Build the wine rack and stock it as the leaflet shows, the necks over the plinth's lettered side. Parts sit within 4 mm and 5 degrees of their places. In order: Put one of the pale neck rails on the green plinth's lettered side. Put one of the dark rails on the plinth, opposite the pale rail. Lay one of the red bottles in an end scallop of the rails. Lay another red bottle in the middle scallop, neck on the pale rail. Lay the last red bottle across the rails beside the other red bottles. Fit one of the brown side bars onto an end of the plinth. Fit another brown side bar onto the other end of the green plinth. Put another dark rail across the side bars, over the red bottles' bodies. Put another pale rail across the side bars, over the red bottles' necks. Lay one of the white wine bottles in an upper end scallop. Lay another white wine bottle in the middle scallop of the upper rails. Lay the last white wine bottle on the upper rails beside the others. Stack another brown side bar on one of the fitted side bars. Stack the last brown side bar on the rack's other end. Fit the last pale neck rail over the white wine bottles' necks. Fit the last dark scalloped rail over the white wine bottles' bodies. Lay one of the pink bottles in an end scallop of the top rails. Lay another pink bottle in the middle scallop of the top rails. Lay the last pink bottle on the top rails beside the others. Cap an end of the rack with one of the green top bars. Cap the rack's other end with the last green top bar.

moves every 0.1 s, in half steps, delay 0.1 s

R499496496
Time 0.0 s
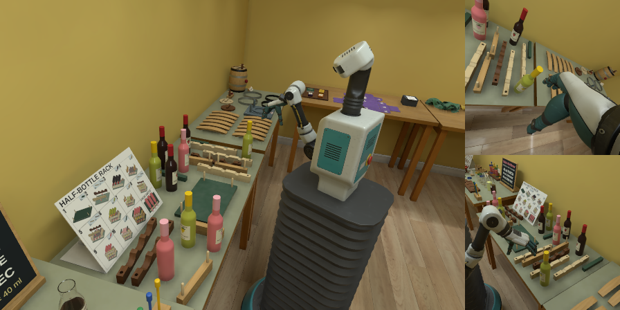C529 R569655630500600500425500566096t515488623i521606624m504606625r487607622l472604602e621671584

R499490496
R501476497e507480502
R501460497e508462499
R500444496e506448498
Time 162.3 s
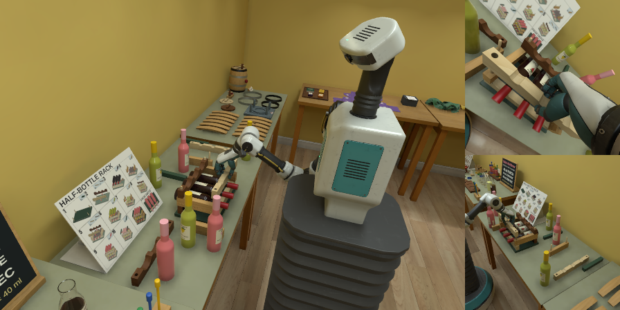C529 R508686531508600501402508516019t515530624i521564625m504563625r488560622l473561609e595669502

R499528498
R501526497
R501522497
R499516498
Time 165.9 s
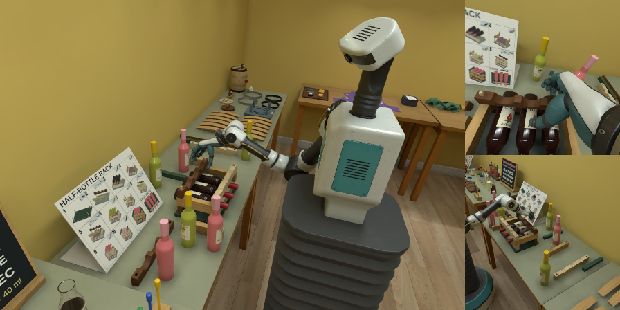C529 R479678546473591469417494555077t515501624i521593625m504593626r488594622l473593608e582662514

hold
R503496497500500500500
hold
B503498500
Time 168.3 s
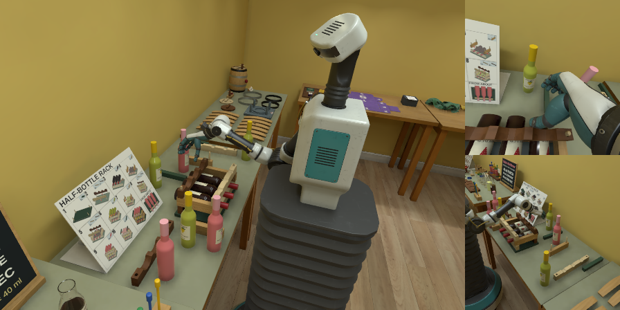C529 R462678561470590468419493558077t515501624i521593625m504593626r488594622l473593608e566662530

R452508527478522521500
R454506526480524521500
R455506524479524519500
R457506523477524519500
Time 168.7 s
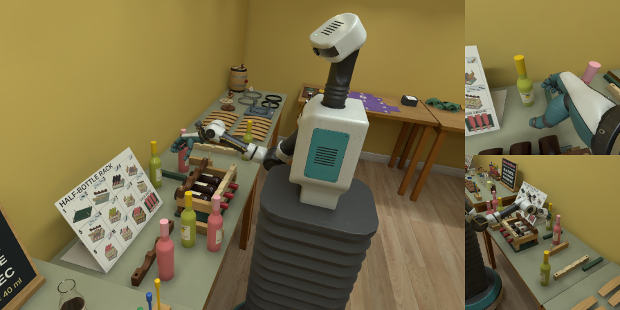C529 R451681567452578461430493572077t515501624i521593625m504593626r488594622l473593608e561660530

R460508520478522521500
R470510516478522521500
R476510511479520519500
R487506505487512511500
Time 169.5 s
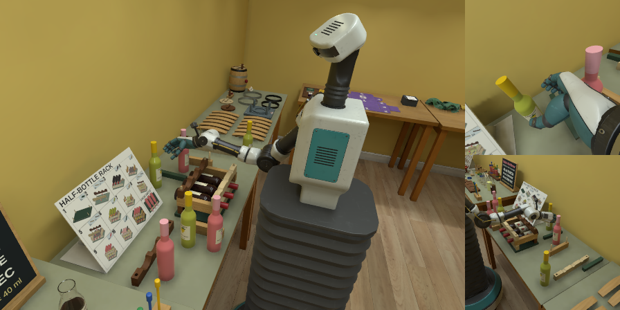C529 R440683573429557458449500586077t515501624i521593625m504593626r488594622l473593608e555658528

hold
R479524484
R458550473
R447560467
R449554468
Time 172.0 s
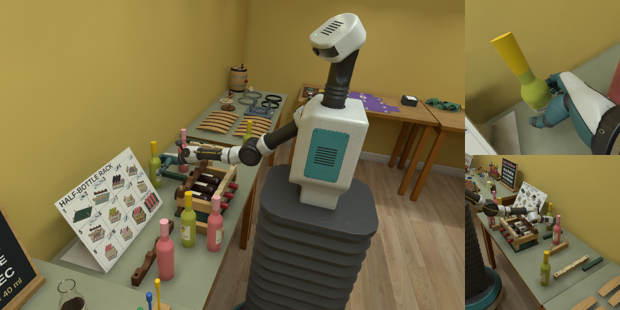C529 R424702564430557458449500586072t515503625i521590625m504590626r488591622l473589609e534648522

Rt500504500i500494500m500495500r500495500l499501499
Rt500504500i500494500m500495500r500495500l499503498
R503496497t500504500i500494500m500495500r500495500l499503498
Rt500504500i500500501m500495500r500495500l499503498
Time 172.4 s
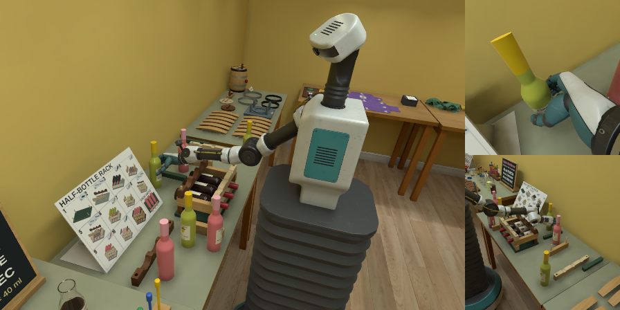C529 R424702564429557458449500586059t515509624i521582625m504583626r488584622l473582611e534648522

Rt500504500i500501500m500499500r500495500l499508498
Rt500504500r500495500
Rt500506499i500496499m500497499r500496500
Rt501519497i500489499m500493498l500502499
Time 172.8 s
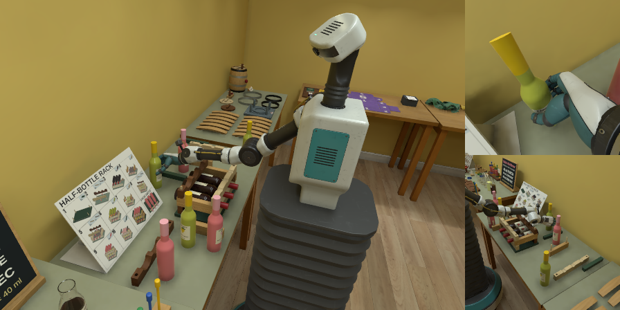C529 R424702563430557458449500586055t515512625i521582625m504582626r488579622l473589609e534648522

Rt502531494i499482498m500489498r500496499l500499500
Rt502534492i499483497r500495499
Rt502535491i499482497m500488498l500497501
Rt502535491
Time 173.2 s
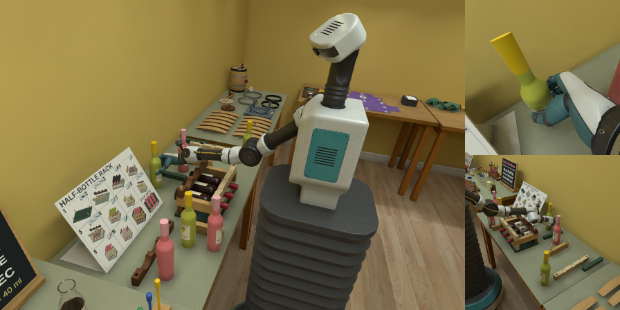C529 R424702563430557458449500586051t516513624i521579625m504580625r487577621l472589609e534648522

R501492497r501495499
R501490497
R501482497
R501470497
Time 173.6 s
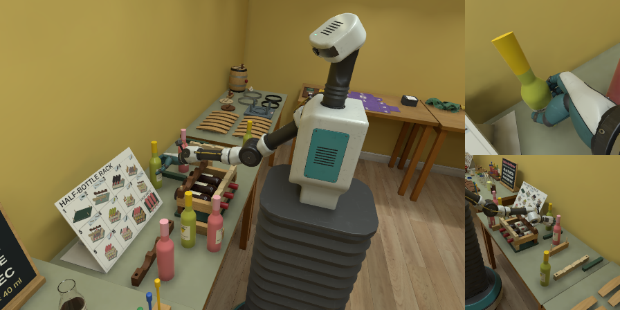C529 R424702563430558458449500586051t515514624i521579625m504580625r487578621l473586610e535648521

R501458497
R501450497
R504448499
R504456499
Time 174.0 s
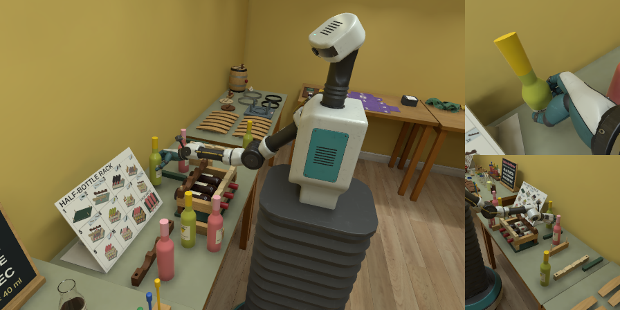C529 R424695563430557458449500586051t515514624i521579625m504580626r487578621l473586610e537651521

R504470499
R501482497
hold
hold
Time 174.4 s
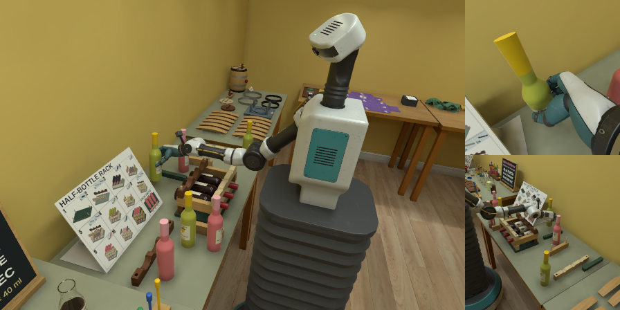C529 R424691564430558458449500586051t515514624i521579625m504580626r487578621l473586610e539652520

hold
R516486496513488501500
R530482495526478501500
R539480496530476499500
R539478496530476499500
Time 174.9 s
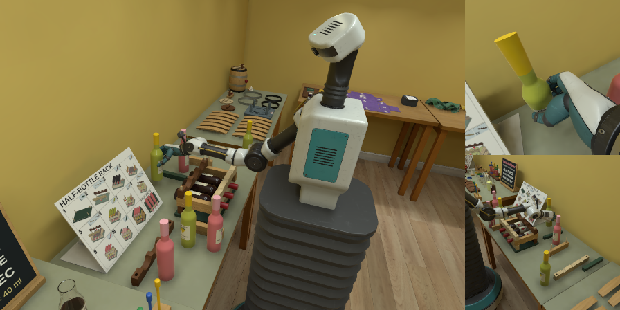C529 R427690563433561458442492581051t515514624i521579625m504580626r487578621l473586610e542654521

R538478494530474499500
R538478494530474501500
R536478493529474502500
R538478494529474502500
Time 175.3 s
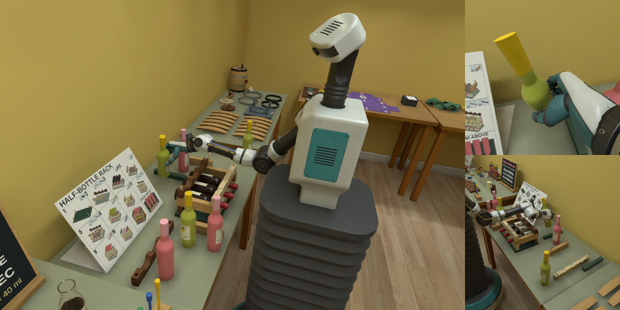C529 R435687563440570461429476566051t515514624i521579625m504580626r487578621l473586610e551658524

R540476493529474502500
R540478493529474502500
R538478494529474502500
R540480493529474502500
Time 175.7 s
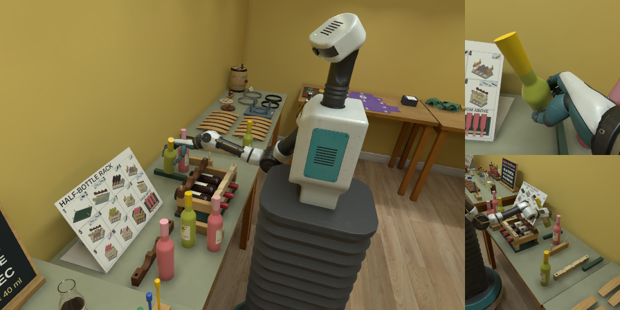C529 R443684562446577466419463545051t515514624i521579625m504580626r488577621l473586610e559660529

R539478491529474502500
R539480491528474500500
R540480493529474502500
R540480493529474502500
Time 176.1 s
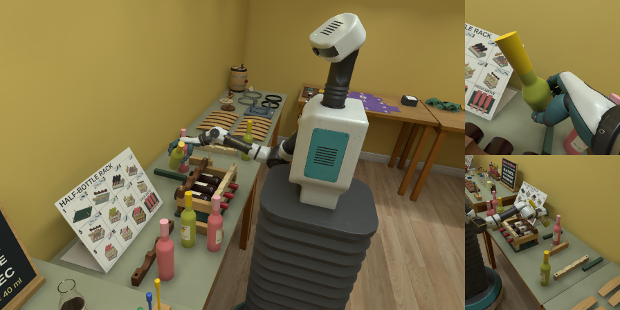C529 R451682561451583474413455520051t515514624i521579625m504580626r488577621l473586610e567660533

R542480492529474502500
R541480491529474502500
R541482491529474502500
R539482491529474502500
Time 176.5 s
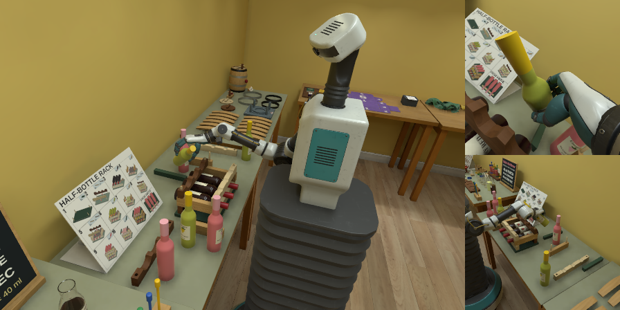C529 R460679560454587483412452494051t516514624i521579625m504580626r488577621l473586610e575659539

R539482491529474502500t500535491i500482497m501488497r500496500l500501500
R539484491529472502500
R539486491527472503500
R540486493527474503500l500501500
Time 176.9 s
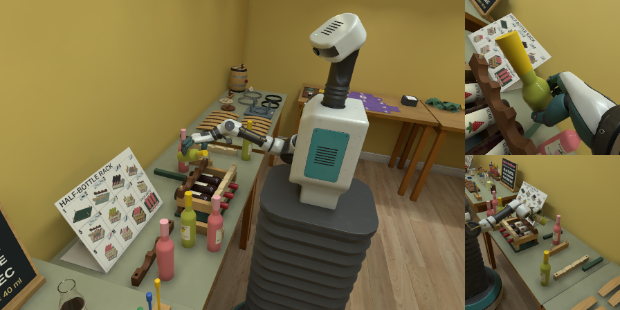C529 R468677559455589493417455467051t516513624i521578625m504580626r488577622l472587610e583656544

R541486491529474502500
R539488491529472502500
R538490492527472503500
R536492493527472503500
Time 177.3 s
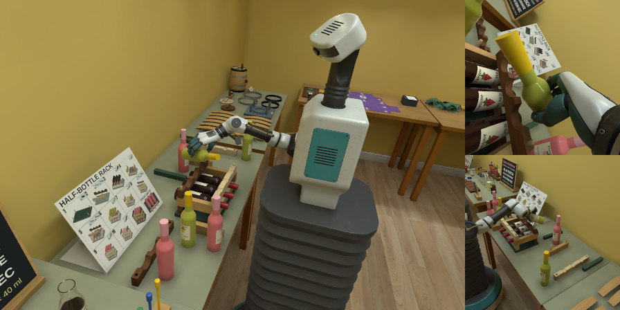C529 R475676559454589501425462446051t516513624i521578625m504580626r488577622l472588610e590651550

R535494491527474503500
R535496491527474503500
R533498492527472503500
R529502493527472503500t499535491
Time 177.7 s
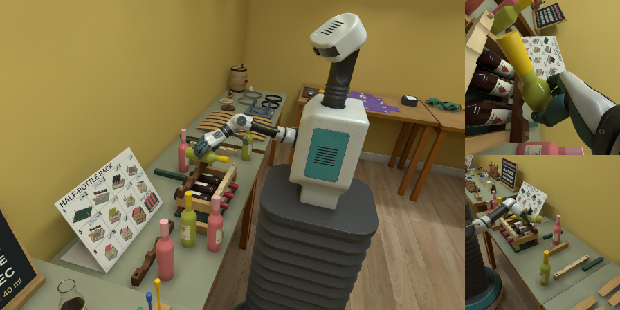C529 R483676558451586510441475423051t516514624i521579625m504580626r488577622l472587610e597645555

R528506494527472503500
R526508494527472503500
R519508495526472505500
R513510495524474506500
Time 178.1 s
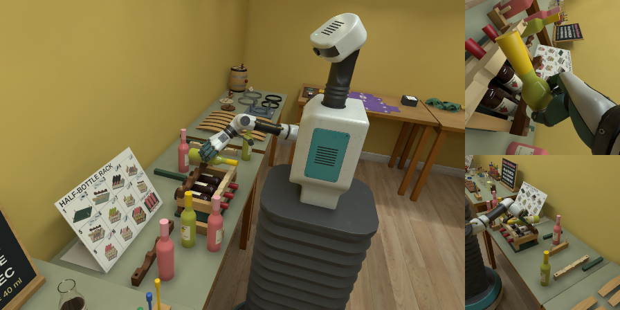C529 R489678557446583516459491409051t516514624i522579625m504580626r488577622l472587610e600642558

R507504497514482503500
hold
R499494498
hold
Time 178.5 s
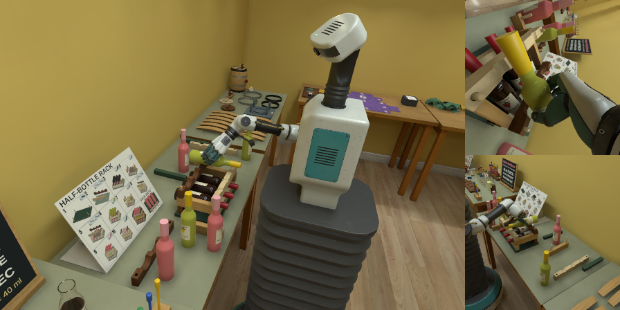C529 R491680557442579517471500404051t516514624i522579625m505580626r488577622l472587610e601642558

R500496496t498535491
R499504496503502501500
R499516496503500503500
R499522498
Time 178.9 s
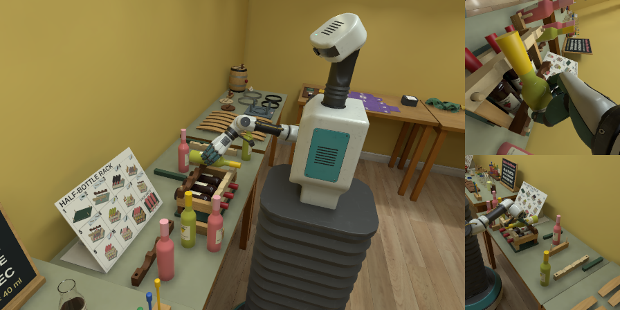C529 R490681557442579518471500404051t516514624i522579625m505580626r488577622l472587610e601643556

R499520498501500502500
R499518498
R500514496
R501508497
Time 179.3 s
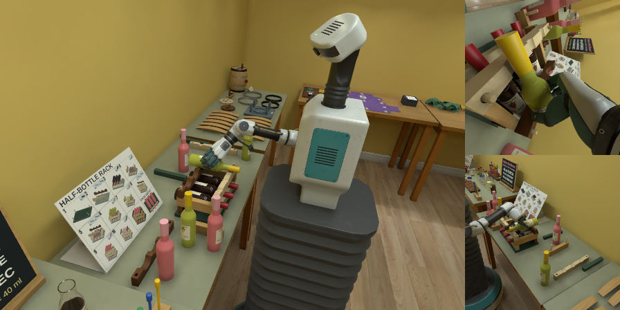C529 R490687557441578518471501404051t516514624i522579625m505580626r488577622l472587610e600647553

R501504497
hold
R501496497
hold
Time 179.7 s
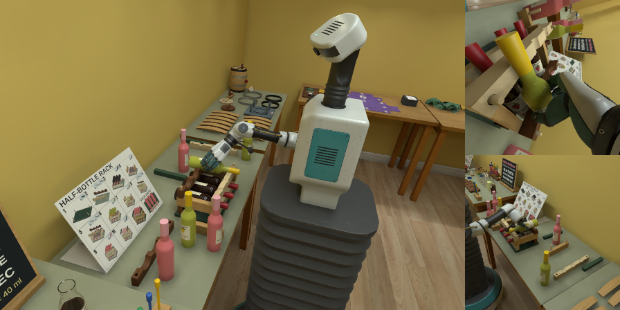C529 R490689557441578518471501404051t515514624i522578625m505580626r487577622l472587610e600648552

hold
R499498498t499518497i500491499m500494499r500498500
Rt501500500i500499500m500499500r500499500l500501500
Rt500498500i500502500m500502500r500502500l500502499
Rt500496500i500504500m500504500r500504500l500504499
Rt499491500i500510500m500510500r500509500l500509497
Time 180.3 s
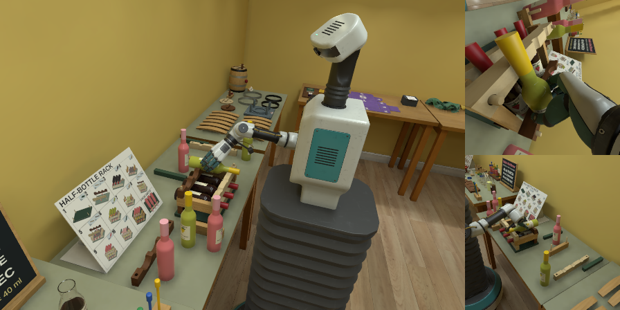C529 R490689557440578519471501404054t516511624i522580625m504581626r487578622l472588610e599649551

Rm500508500r500510500l500506498
Rt500496500i499504500m500503500l500501499
Rt500501500r500503500l500497501
R500484496l500496502
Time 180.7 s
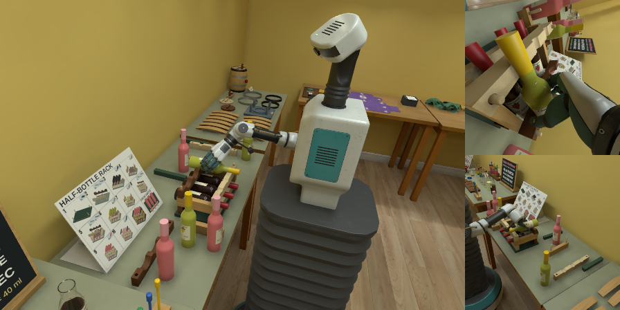C529 R490689558440578519471501404071t515503625i522589626m504590626r487588622l472594607e599648552

R500456496m500499499
R499440498499502498500
R497442499496504495500
R492452497488508490500t500496500i500505500m500505500r500505500l500505498
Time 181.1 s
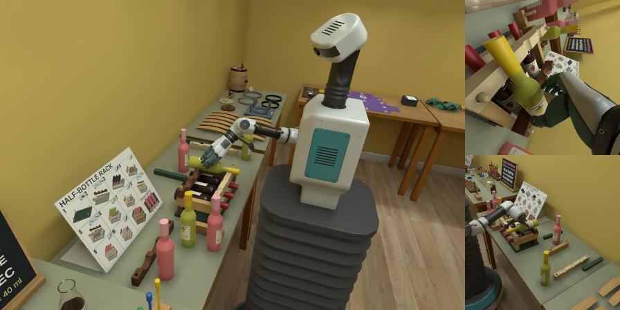C529 R490682557441578519470501404068t515505625i521588626m504588625r487589622l473589609e601644556

R484464493479514484500
R479474489474518482500t500496500
R473478487474518482500
R470478484475518484500l499503499
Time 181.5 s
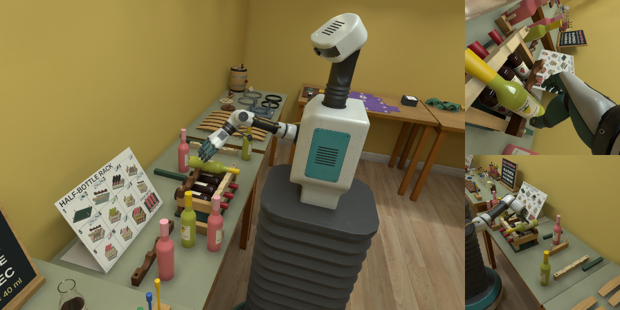C529 R488675557449585514463493407075t515502625i521592626m504592625r487593622l473591608e595643557

R466480483473518485500
R465484481472518483500
R462488480472518483500
R462492478475518484500
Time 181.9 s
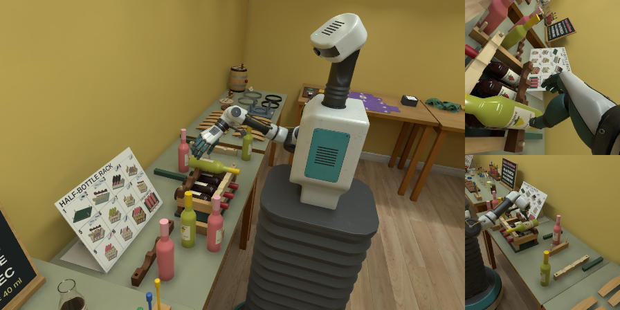C529 R481672553463593500448479417077t515501625i521593626m504593625r487593622l472594607e584649553

R461496476475518484500
R461498476474518482500
R461500476472516483500
R460502475472516483500
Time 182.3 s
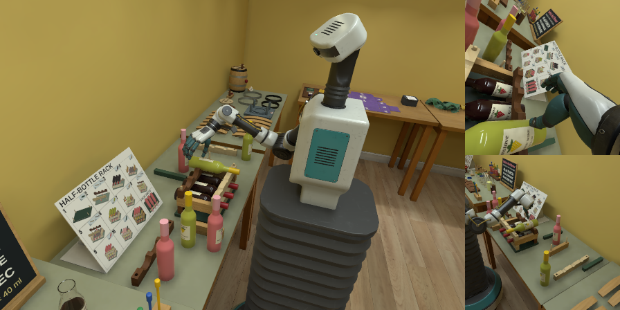C529 R474671548474596486435472430077t515501625i521593626m504593625r487593622l472594607e571652546

R460502475474518482500
R468500478482514486500
R485498489492506495500
hold
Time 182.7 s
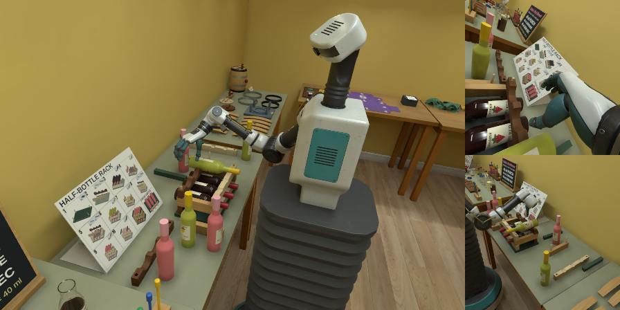C529 R466672542484594471424469443077t515501625i521593626m504593625r487593622l472594607e561653541

hold
hold
hold
hold
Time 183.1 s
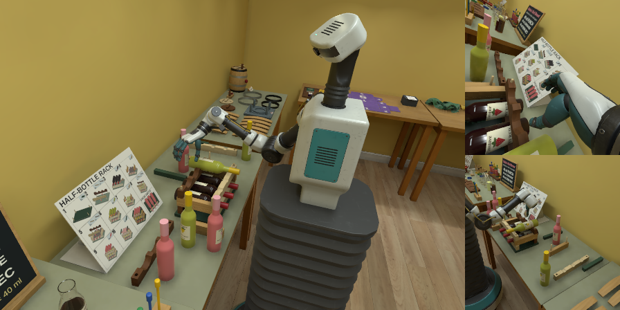C529 R465672542483594470423468444077t515501625i521593626m504593625r487593622l472594607e561653540

R499498498
hold
R501498497
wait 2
B496499503
B486498511
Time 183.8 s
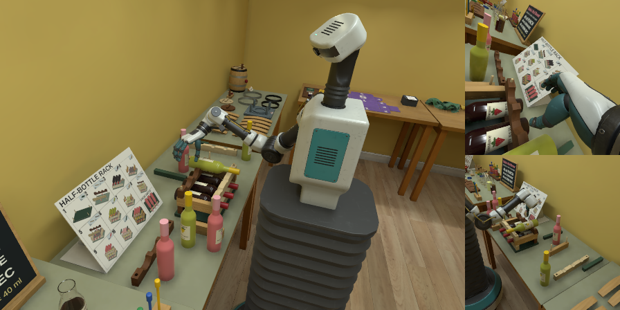C529 R465673542483594470423468444077t515501625i521593626m504593625r487593622l472594607e560653540

B471496521
B457493531
B447491538
B443490541
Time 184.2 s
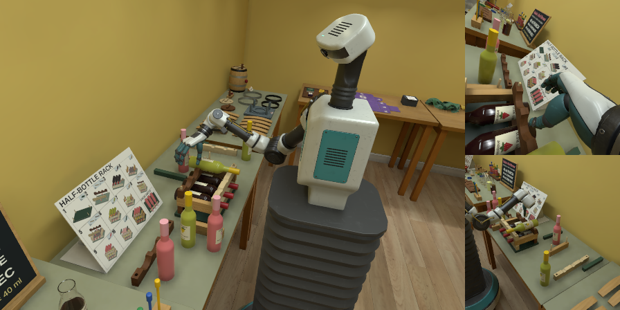C529 R470673534486594469427469440077t515501625i521593626m504593625r487593622l472594607e568654539

B444490541
B450491537
B460493530
B474496519
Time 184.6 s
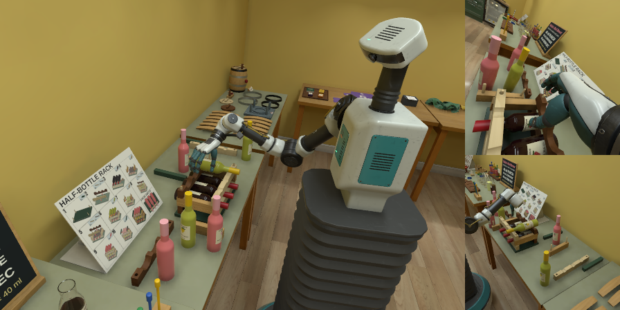C529 R487672519489594467434468432077t515501625i521593626m504593625r487593622l472594607e580653534

hold
hold
hold
hold
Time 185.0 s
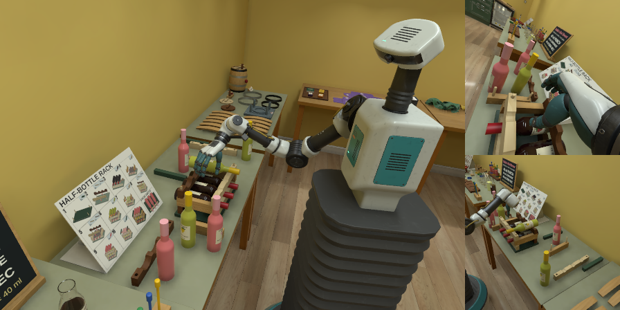C529 R491672515490594467437468429077t515501625i521593626m504593625r487593622l472594607e583653533

hold
hold
hold
hold
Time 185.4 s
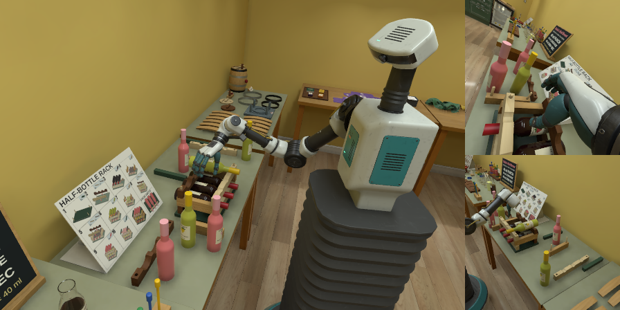C529 R490673515490594467437468429077t515501625i521593626m504593625r487593622l472594607e584653533

hold
hold
hold
R489502483490508491500
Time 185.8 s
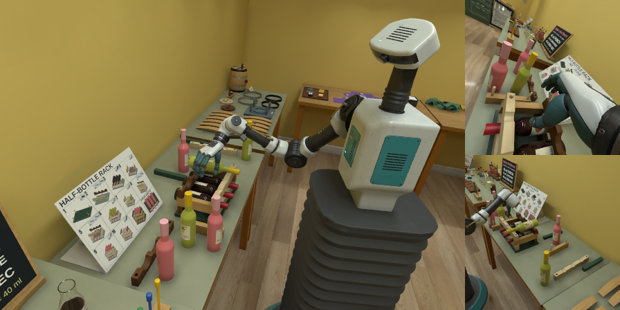C529 R490673515490594467437468429077t515501625i521593626m504593625r487593622l472594607e584653533

R475506469482514481500
R468508461478516476500
R468508461477518474500
R468510461477518474500
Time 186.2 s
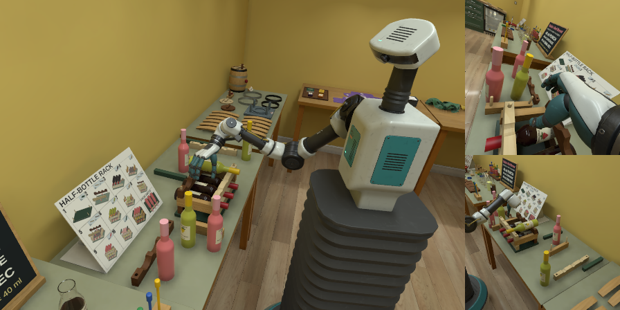C529 R486674510498590457428469438077t515501625i521593626m504593625r487593622l472594607e579653528

R470508462478518476500
R470508462478518476500
R470508462480518476500
R470508460480518476500
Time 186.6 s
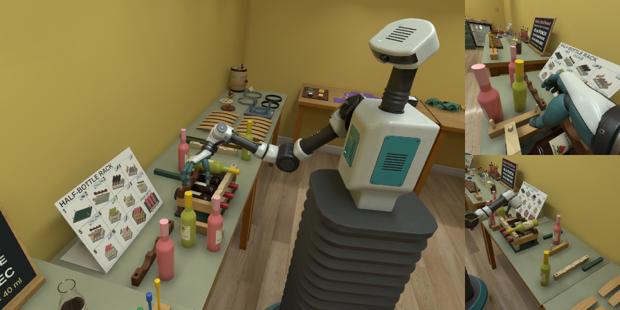C529 R480676502506583444417474452077t515501625i521593626m504593625r487593622l472594607e572652522

R472510460479516474500
R475510463481516473500
R476510466481516473500
R483514468481516473500
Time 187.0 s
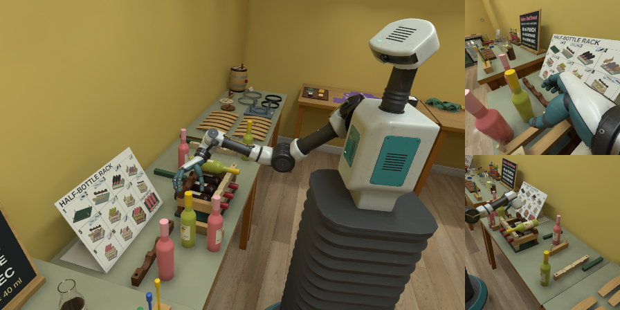C529 R473679493515570430407486467077t515501625i521593626m504593625r487593622l472594607e566649516

R489514472482516475500
R497510482489510483500
hold
hold
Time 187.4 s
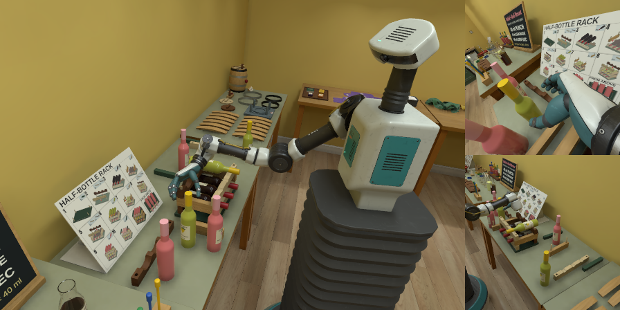C529 R471682487518557420403500478077t515501625i521593626m504593625r487593622l472594607e563647512

hold
hold
R501496497
R504510483
R512534459501500502500
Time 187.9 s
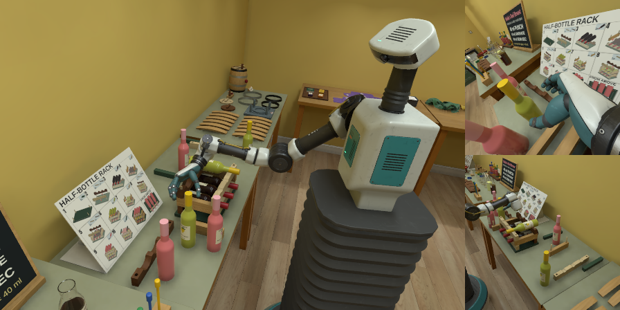C529 R470682487518557420403500478077t515501625i521593626m504593625r487593622l472594607e563647512

R518554442
R517558438
R513552444
R511540455
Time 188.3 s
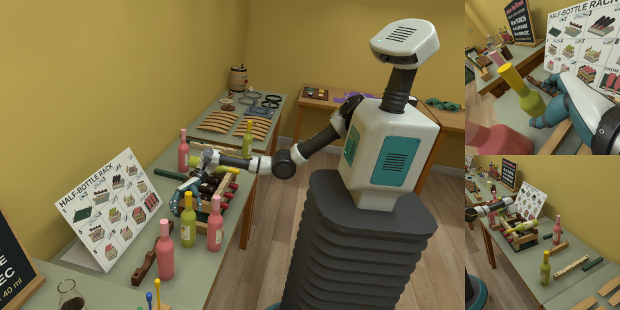C529 R473693476518558420403500478077t515501625i521593626m504593625r487593622l472594607e565651506

R509530467
R506520476
R505512485
hold
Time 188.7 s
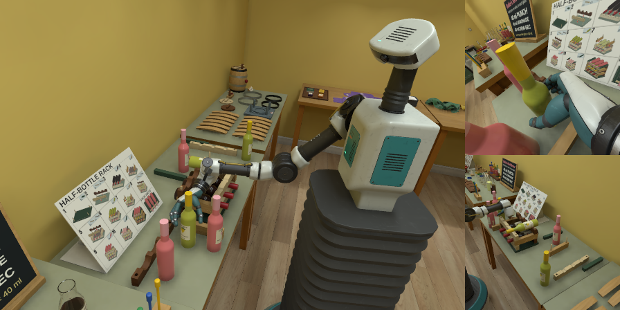C529 R475700470518557420403500478077t515501625i521593626m504593625r487593622l472594607e566652501

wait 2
Rt500504500i500496500m500495500r500496500l500496502
hold
Rt500504500i500496500m500495500r500496500l500496501
Rt500504500i500496500m500495500r500496500l500494501
